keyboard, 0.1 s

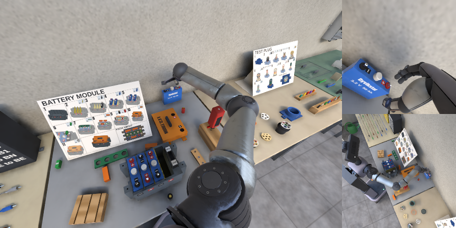R 33 472 649, 10 98 18, -15 -17 97, 43, tips 13 12 105, 20 67 105, 6 67 105, -8 34 56. Base. Head -48 49. Camera 643, 0 75 66, 100 0 0

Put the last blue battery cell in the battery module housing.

> a6 f4 w8 q3 l1
